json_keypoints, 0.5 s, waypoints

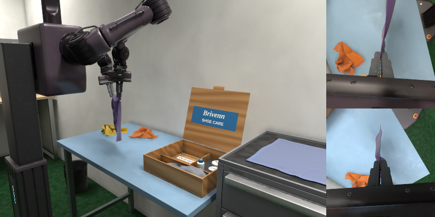R 323 -66 344, -1 13 -99, -83 55 8, 2. L 415 135 313, -1 -33 -95, -92 37 -12, 2. Base. Camera -363 -1035 523, 71 68 -21, 69 -72 0
{"right": {"points": [324.2, -81.3, 462.7, 332.3, -71.7, 342.8, 314.1, -59.6, 344.6]}, "left": {"points": [416.4, 173.7, 426.2, 404.9, 138.7, 311.4, 425.0, 130.5, 314.0]}, "base": [0.0, 0.0, 0.000]}

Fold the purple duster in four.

{"right": {"points": [288.1, -63.6, 444.8, 294.6, -53.4, 325.0, 277.9, -42.5, 326.7]}, "left": {"points": [422.3, 147.4, 430.2, 424.1, 118.8, 313.2, 438.9, 106.3, 318.2]}, "base": [-0.7, 0.1, 0.000]}
